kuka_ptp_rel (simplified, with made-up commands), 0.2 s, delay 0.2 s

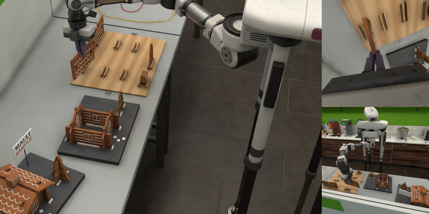R joints 44 96 -91 74 -77 93 -51, 833 -48 125, -8 9 -99, -99 14 9, 6. Torso joints 673. Base. Camera 194 1468 1383, 15 -71 -69, -97 -23 3

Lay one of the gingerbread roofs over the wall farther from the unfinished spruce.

PTP_REL {A1 -0.89, A2 -0.57, A3 1.31, A4 1.50, A5 4.03, A6 -0.21, A7 8.88}
GRIP(5.9)
